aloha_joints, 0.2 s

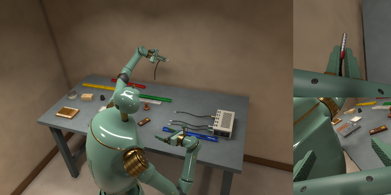R joints 49 21 -17 125 -91 104 -54, 342 -48 200, -51 85 -13, 85 46 -25, 110. L joints 125 69 -75 41 -92 82 -123, 638 640 308, 85 -21 -47, -52 -45 -73, 10. Torso joints 185. Base. Camera 9 -1010 1196, 21 79 -58, 94 -32 -10
[2.173, 1.201, -1.316, 0.715, -1.607, 1.435, -2.145, 0.09, 0.852, 0.374, -0.304, 2.187, -1.590, 1.824, -0.936, 1.00, 0.185, 0.000, 0.000, 0.000]

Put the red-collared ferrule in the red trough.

[2.173, 1.201, -1.315, 0.713, -1.607, 1.437, -2.148, 0.00, 0.852, 0.373, -0.305, 2.188, -1.592, 1.823, -0.934, 1.00, 0.185, -0.031, 0.026, 0.000]
